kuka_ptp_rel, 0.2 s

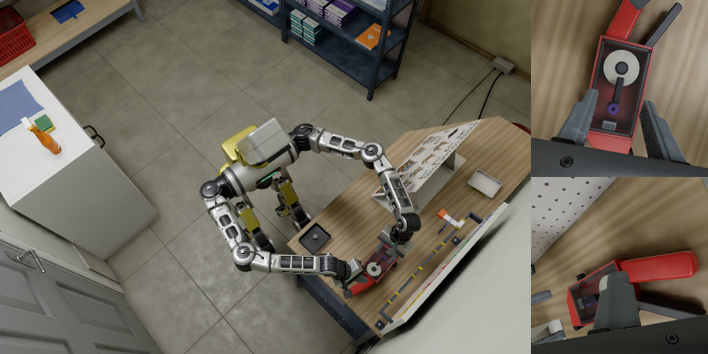R joints 97 9 -93 62 -84 51 -118, 621 70 89, 41 50 -76, -3 -83 -56, 0. L joints 108 28 -107 52 -56 82 -58, 597 189 109, 7 -33 -94, -98 -19 0, 46. Torso joints 252. Base. Camera 768 -285 1544, -44 18 -88, 55 83 -10

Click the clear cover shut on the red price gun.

R: PTP_REL {A1 2.15, A2 4.13, A3 0.55, A4 5.59, A5 0.37, A6 1.73, A7 2.00}
R: GRIP(40.0)
L: PTP_REL {A1 1.59, A2 0.60, A3 0.58, A4 -1.50, A5 0.15, A6 2.86, A7 -1.03}
